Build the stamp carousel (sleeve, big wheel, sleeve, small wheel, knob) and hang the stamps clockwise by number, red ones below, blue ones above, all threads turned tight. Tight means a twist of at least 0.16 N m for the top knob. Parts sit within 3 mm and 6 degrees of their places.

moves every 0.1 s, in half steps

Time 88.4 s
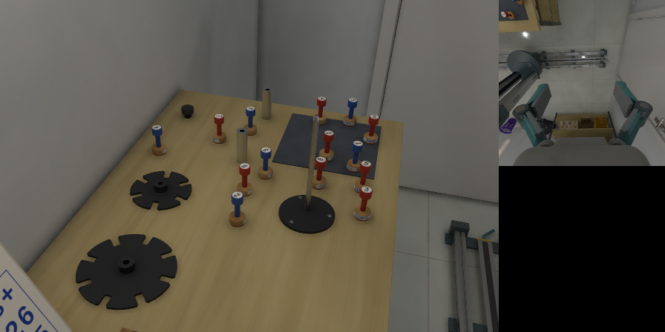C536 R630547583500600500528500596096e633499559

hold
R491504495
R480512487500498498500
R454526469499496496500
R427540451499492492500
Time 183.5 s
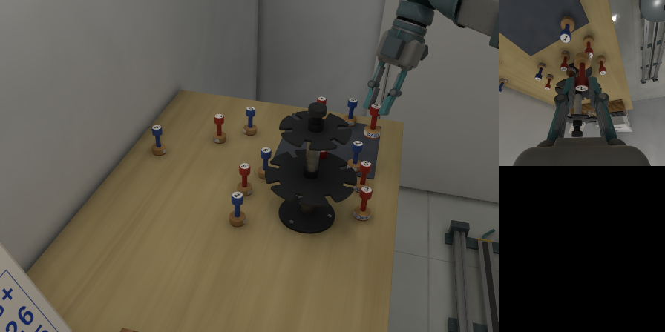C536 R563622470470591471573503432021e593571465

R463516384
R461552407
R462578431
R471580458
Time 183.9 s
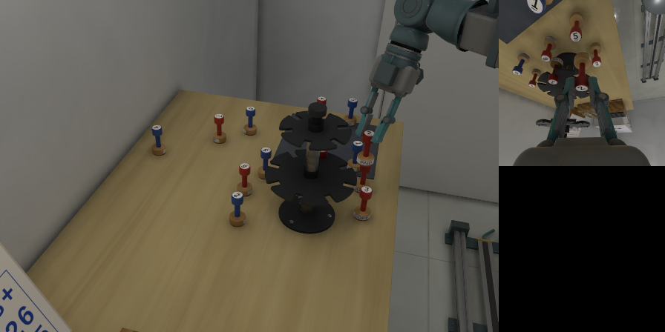C536 R556630453470591471573503432021e589575450

R480566479
R489540492
hold
hold
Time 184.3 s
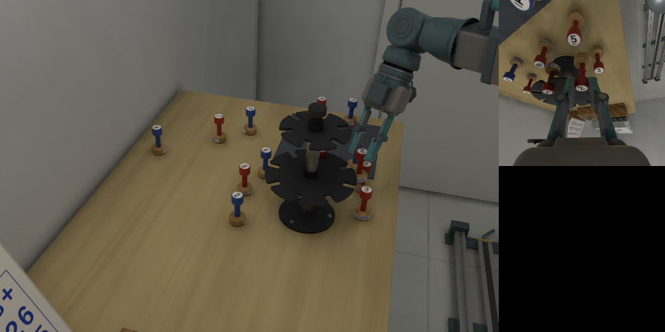C536 R555636451469591471573503432021e587582448

hold
hold
R489502494
R478504489
R463506484
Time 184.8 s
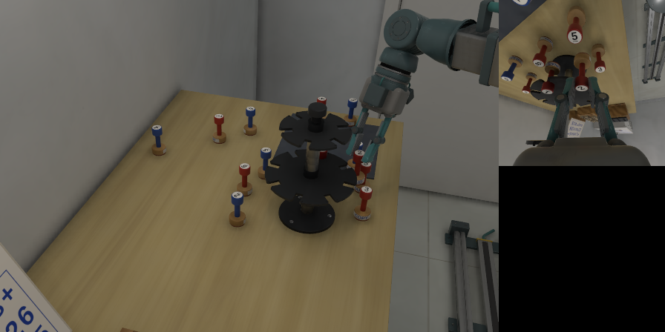C536 R553637450470591471573503432021e586583448

R455506483
R454506491
R458504503
R465504520
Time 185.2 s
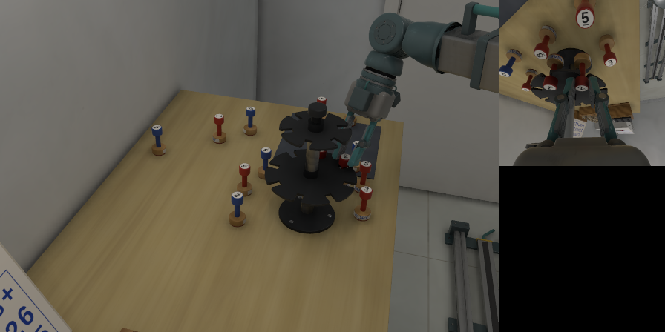C536 R546638449470591471573503432021e580583447

R467504532
R466504538
R461504537
R460504531
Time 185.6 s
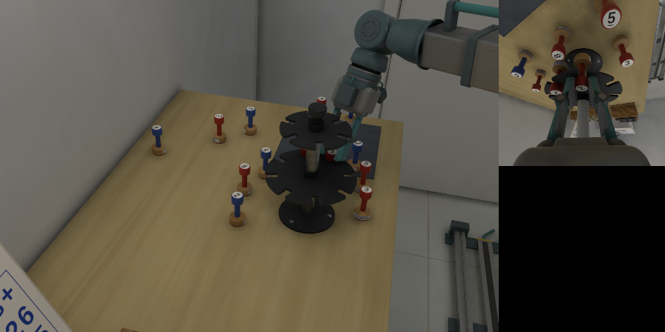C536 R540638455470591471573503432021e575584452

R463504524
R474502514
R485500508500500500515
R494500503
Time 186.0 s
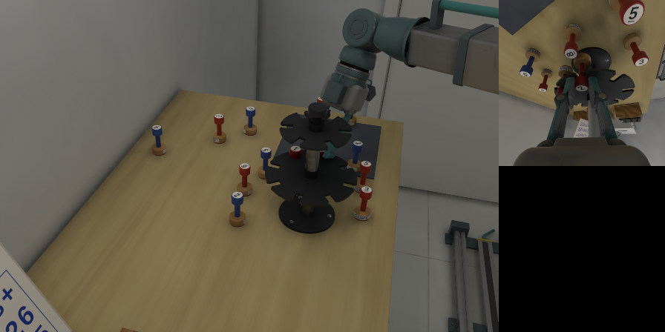C536 R536639457470591471573503432021e570584455

hold
hold
hold
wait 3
R509496509500502500500
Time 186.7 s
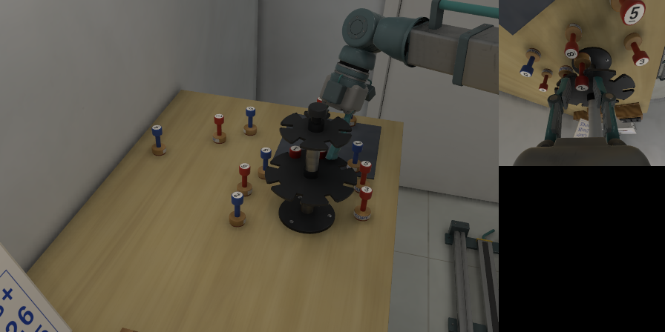C536 R536639457470591471573503432036e570585455

R521492515500506500500
R539484518500514500500
R553478512500524500500
R560474496500534500500
